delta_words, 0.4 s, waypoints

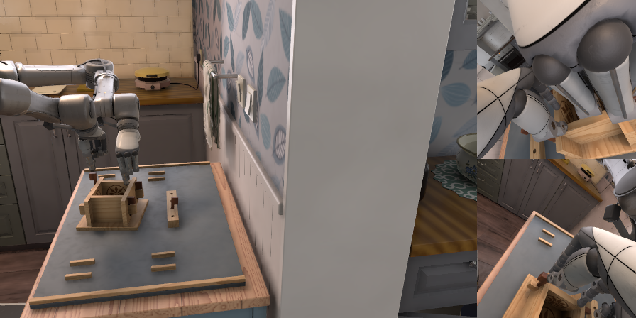R -441 491 1183, 0 100 0, -3 0 100, 0, tips 17 43 134, 18 55 136, 7 47 79, -11 43 71. L -338 524 1163, 2 100 -10, -22 10 97, 14, tips 15 -30 134, 16 -71 136, 7 -47 80, -11 -43 71. Base. Camera 1467, 0 37 93, 100 0 0

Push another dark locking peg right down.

R right 1 down 14 away 1t501503499i500497499m500500496r500501497 L down 6 tipaway 0 open 3t499503501i500500500m500500500r500500500 B500500500
